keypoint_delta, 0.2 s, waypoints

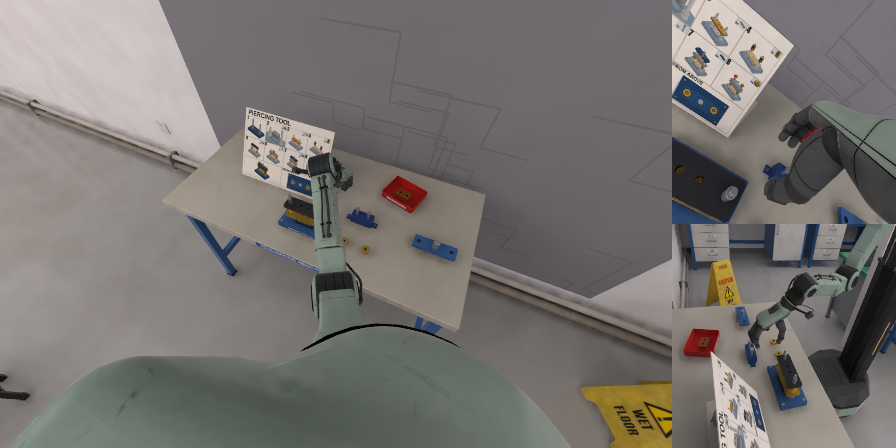R -1 736 675, 0 100 0, 44 0 90, 68, tips 20 13 148, 31 99 150, 8 99 149, -13 49 79. Base. Camera 1713, 0 81 59, 100 0 0

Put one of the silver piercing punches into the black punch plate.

R546515505498500496503499504t500500500i500500500m500500500r500500500
